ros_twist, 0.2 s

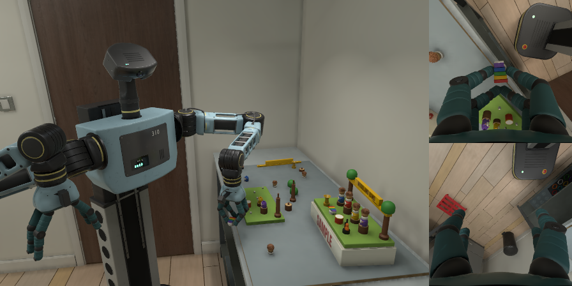R 281 -377 267, 0 1 -100, 0 100 1, 112, tips 19 -66 131, 19 66 131, -19 66 131, -19 -66 131. L 377 128 86, 0 1 -100, -99 -15 0, 16, tips 18 15 130, 19 -17 130, -19 -6 127, -19 6 127. Base. Camera 916 -595 652, -61 73 -30, 77 63 -5

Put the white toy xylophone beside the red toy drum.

right_twist: {linear: {x: -0.001, y: 0.012, z: 0.004}, angular: {x: 0.00, y: 0.00, z: 0.00}}
right_gripper: {position: 0.112}
right_thumb: {thumb_x: 0.000, thumb_y: 0.000, thumb_z: 0.000}
right_index: {index_x: 0.000, index_y: 0.000, index_z: 0.000}
right_middle: {middle_x: 0.000, middle_y: 0.000, middle_z: 0.000}
right_ring: {ring_x: 0.000, ring_y: 0.000, ring_z: 0.000}
left_twist: {linear: {x: -0.001, y: 0.010, z: -0.001}, angular: {x: 0.00, y: 0.00, z: 0.00}}
left_gripper: {position: 0.001}
left_thumb: {thumb_x: 0.000, thumb_y: 0.000, thumb_z: 0.000}
left_index: {index_x: 0.000, index_y: 0.000, index_z: 0.000}
left_middle: {middle_x: 0.000, middle_y: 0.000, middle_z: 0.000}
left_ring: {ring_x: 0.000, ring_y: 0.000, ring_z: 0.000}
cmd_vel: {linear: {x: -0.059, y: 0.185}, angular: {z: 0.31}}
